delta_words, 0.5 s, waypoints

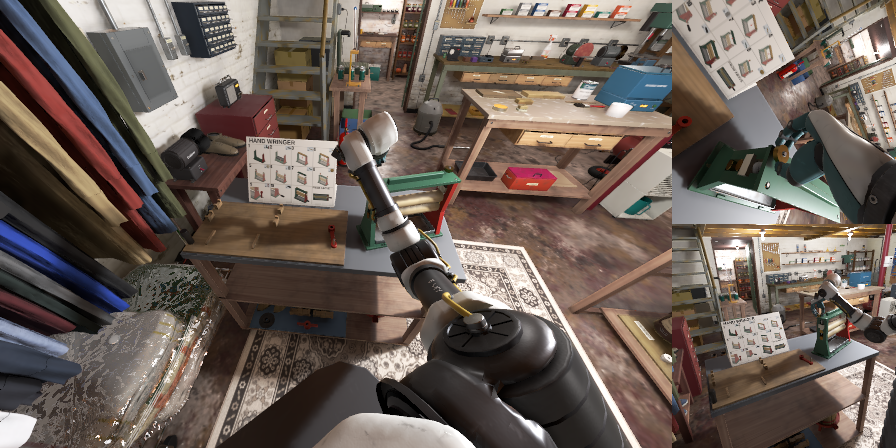R 126 405 611, 29 96 5, -16 0 99, 20, tips 10 28 124, 24 62 125, 6 64 124, -10 43 56, -22 42 51. Base. Head -35 43. Camera 674, 1 71 70, 100 -2 0

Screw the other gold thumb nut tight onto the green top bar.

R right 2 up 1 cw 1 open 11t501492500i500507501m500507500r500500501l501499500 B500500500 E500500
